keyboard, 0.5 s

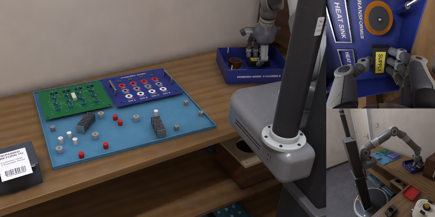R 412 709 1492, -2 98 21, -7 -21 97, 36, tips 0 -32 175, 30 28 177, 0 27 178, -30 27 177. Base. Camera 1549, 0 55 84, 100 0 0

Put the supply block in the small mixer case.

> d1 f1 s2 z6 thumb 0 -31 11 index 0 19 5 middle 0 19 5 ring 0 19 5
